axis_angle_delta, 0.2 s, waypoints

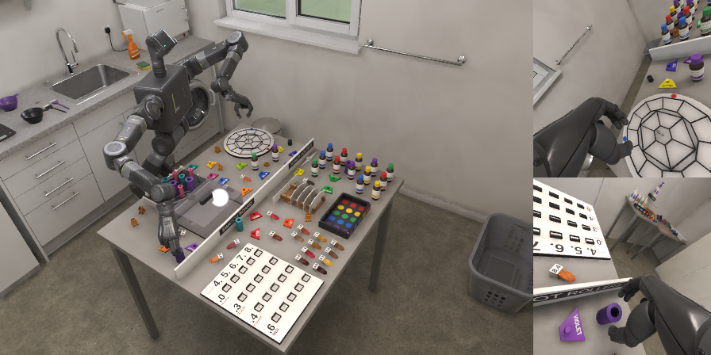R 368 -772 86, 0 1 -100, 42 -91 -1, 53, tips 15 13 124, 23 81 125, 7 81 125, -10 40 66, -21 39 60. L 374 109 156, 1 0 -100, -85 -53 -1, 28, tips 15 -25 124, 24 -68 125, 7 -68 125, -10 -40 66, -22 -39 59. Base. Camera 1061 -1720 1313, -24 74 -63, 96 26 -6

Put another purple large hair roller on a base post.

right position: 0.2 -0.1 -0.1; rotation: -0.72 -0.51 0.47 0.6; gripper: 5.3; thumb: 0.0 0.0 0.0; index: 0.0 -0.1 0.0; middle: 0.0 0.0 0.0; little: -0.1 0.0 0.0
left position: 0.0 0.1 0.0; gripper: 2.7; thumb: -0.1 0.0 0.0; index: 0.0 0.0 0.0; middle: 0.0 0.0 0.0; ring: 0.0 0.0 0.0; little: 0.0 0.0 0.0
base: 0.0 0.0 0.0
